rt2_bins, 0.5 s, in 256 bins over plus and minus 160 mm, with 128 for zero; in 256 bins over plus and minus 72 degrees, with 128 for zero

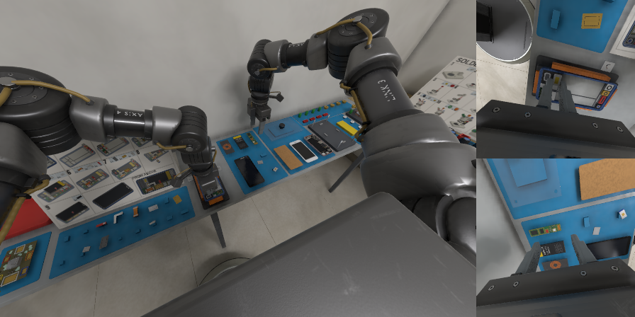R 610 -335 105, 0 0 -100, -100 -4 0, 60. L 427 -46 49, 0 0 -100, 100 4 0, 13. Base. Camera 121 -31 564, 59 -26 -77, -40 -92 0

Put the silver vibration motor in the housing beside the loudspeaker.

0 128 128 128 128 128 128 117 128 127 122 128 128 128 229 128 128 128
